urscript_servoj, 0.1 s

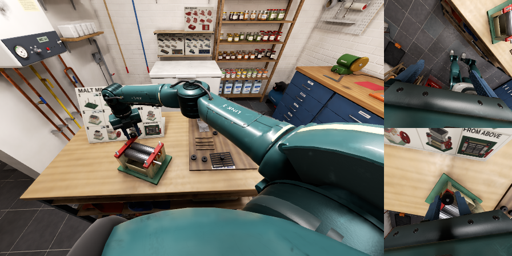R joints 86 1 -97 42 -88 83 45, 595 -31 134, 0 0 -100, -5 -100 0, 35. L joints 128 70 -94 128 121 -107 62, 298 271 368, 0 0 -100, 0 -100 0, 110. Torso joints 488. Base. Head -32 43. Camera 100 -44 562, 62 -39 -68, -53 -85 0
servoj([1.5024, 0.0124, -1.6875, 0.7386, -1.5319, 1.4443, 0.7801]) # right
rq_move(173) # right
servoj([2.2323, 1.2217, -1.6327, 2.2267, 2.1083, -1.8675, 1.0809]) # left
rq_move(0) # left
set_torso([0.488])
set_base([0.000, 0.000, 0.0000])
set_head([-0.5559, 0.7487])

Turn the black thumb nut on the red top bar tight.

servoj([1.5008, 0.0141, -1.6832, 0.7420, -1.5378, 1.4446, 0.3029]) # right
set_head([-0.5531, 0.7483])
